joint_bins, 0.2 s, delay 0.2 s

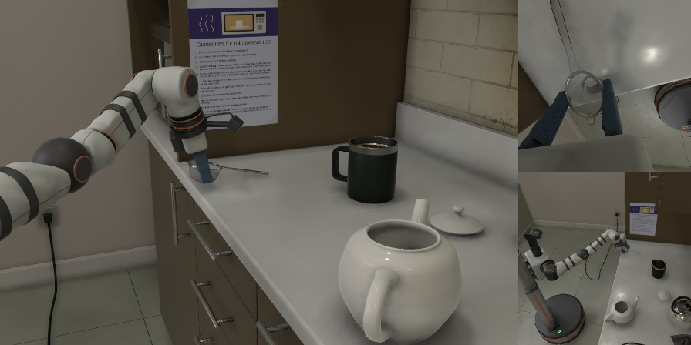R joints 89 1 26 -4 -95 -125, 652 -252 23, 35 -7 -94, -80 -55 -25, 63. Torso joints 579. Camera -305 -762 386, 88 36 -31, 38 -93 -1

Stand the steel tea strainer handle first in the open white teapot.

128 128 135 128 125 132 142 128
